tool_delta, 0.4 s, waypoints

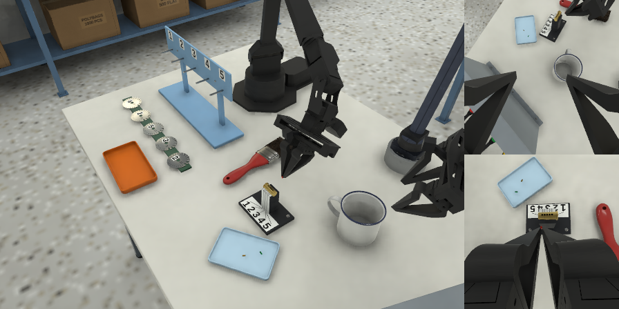R 95 570 566, -39 85 -35, -59 6 80, 2. L 254 447 391, -49 84 22, 51 7 86, 66. Camera 1472, -3 67 74, 100 4 0

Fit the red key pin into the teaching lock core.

R501500503500500500498 L500500500500500500500
